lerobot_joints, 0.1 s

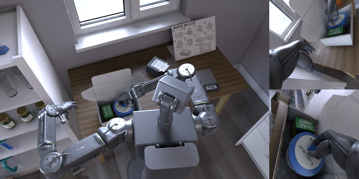R joints 90 1 -103 105 57 -51 52, 361 192 92, 0 0 -100, 41 91 0, 21, tips 13 22 104, 17 56 105, 3 56 106, -10 49 102, -23 51 91. L joints 80 125 -87 114 127 -55 -56, 288 495 165, 7 -5 -100, -84 53 -9, 70, tips 13 2 105, 18 -80 106, 3 -81 105, -11 -81 102, -23 -81 90. Torso joints 639. Base. Camera -345 132 1261, 57 -1 -82, -7 -100 -3
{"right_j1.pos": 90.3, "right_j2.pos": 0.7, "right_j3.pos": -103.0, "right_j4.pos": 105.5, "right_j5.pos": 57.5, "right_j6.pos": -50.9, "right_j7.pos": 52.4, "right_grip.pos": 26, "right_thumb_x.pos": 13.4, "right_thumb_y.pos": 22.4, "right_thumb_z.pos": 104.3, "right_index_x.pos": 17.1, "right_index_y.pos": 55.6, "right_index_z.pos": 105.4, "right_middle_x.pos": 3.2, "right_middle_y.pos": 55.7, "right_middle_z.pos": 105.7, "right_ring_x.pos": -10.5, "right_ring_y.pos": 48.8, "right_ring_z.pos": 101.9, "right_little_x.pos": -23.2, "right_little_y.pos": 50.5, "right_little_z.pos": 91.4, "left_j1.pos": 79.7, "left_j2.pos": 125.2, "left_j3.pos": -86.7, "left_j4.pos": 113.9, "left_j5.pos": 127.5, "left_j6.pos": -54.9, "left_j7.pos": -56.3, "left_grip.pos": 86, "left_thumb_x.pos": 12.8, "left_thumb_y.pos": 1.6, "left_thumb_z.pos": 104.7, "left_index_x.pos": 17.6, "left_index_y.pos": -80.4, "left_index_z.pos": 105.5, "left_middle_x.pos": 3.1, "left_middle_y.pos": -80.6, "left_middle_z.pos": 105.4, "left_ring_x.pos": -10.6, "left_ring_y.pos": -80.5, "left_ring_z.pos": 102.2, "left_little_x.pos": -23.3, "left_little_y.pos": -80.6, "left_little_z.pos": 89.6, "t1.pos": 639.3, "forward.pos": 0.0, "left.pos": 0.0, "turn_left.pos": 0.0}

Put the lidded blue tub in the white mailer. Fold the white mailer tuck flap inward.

{"right_j1.pos": 88.4, "right_j2.pos": 0.4, "right_j3.pos": -104.3, "right_j4.pos": 104.6, "right_j5.pos": 55.1, "right_j6.pos": -50.2, "right_j7.pos": 52.8, "right_grip.pos": 7, "right_thumb_x.pos": 15.8, "right_thumb_y.pos": 42.4, "right_thumb_z.pos": 98.2, "right_index_x.pos": 17.5, "right_index_y.pos": 42.6, "right_index_z.pos": 101.5, "right_middle_x.pos": 4.1, "right_middle_y.pos": 47.9, "right_middle_z.pos": 102.4, "right_ring_x.pos": -10.5, "right_ring_y.pos": 48.7, "right_ring_z.pos": 102.0, "right_little_x.pos": -23.2, "right_little_y.pos": 50.5, "right_little_z.pos": 91.4, "left_j1.pos": 79.7, "left_j2.pos": 125.2, "left_j3.pos": -86.7, "left_j4.pos": 113.9, "left_j5.pos": 127.5, "left_j6.pos": -54.9, "left_j7.pos": -56.3, "left_grip.pos": 87, "left_thumb_x.pos": 12.6, "left_thumb_y.pos": 1.6, "left_thumb_z.pos": 104.7, "left_index_x.pos": 17.6, "left_index_y.pos": -80.2, "left_index_z.pos": 105.5, "left_middle_x.pos": 3.1, "left_middle_y.pos": -80.5, "left_middle_z.pos": 105.4, "left_ring_x.pos": -10.5, "left_ring_y.pos": -80.2, "left_ring_z.pos": 102.3, "left_little_x.pos": -22.9, "left_little_y.pos": -80.4, "left_little_z.pos": 89.5, "t1.pos": 639.5, "forward.pos": 0.1, "left.pos": 0.0, "turn_left.pos": 0.0}
